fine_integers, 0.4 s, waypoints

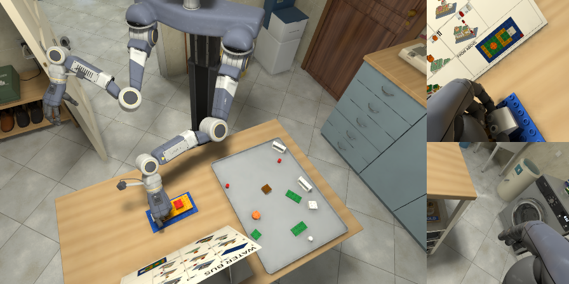R 470 -401 1041, 0 0 -100, 100 0 0, 96, tips 15 -12 123, 21 106 124, 4 106 125, -13 107 122, -28 104 102. L 682 124 886, 2 -3 -100, -71 -70 0, 16, tips 19 -25 106, 17 -67 108, 6 -45 63, -10 -43 56, -22 -41 51. Base. Camera 912 404 1845, -55 -18 -82, -36 93 4
47041,-40069,104110,-22203,-22207,48,9600,1496,-1203,12307,2111,10563,12424,395,10632,12533,-1254,10667,12163,-2815,10435,10223,68214,12424,88647,28817,-12046,526,1591,1948,-2531,10649,1748,-6722,10765,624,-4522,6279,-1006,-4318,5572,-2176,-4144,5074,0,0,0

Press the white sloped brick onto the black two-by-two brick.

47009,-40080,104107,-22202,-22204,42,9600,1492,-1200,12307,2112,10562,12425,393,10631,12533,-1256,10666,12163,-2816,10434,10224,67928,12436,87385,28924,-11981,-651,69,1993,-4353,9874,2106,-4790,9791,626,-4530,6281,-1019,-4346,5550,-2100,-4066,5136,-5,9,1
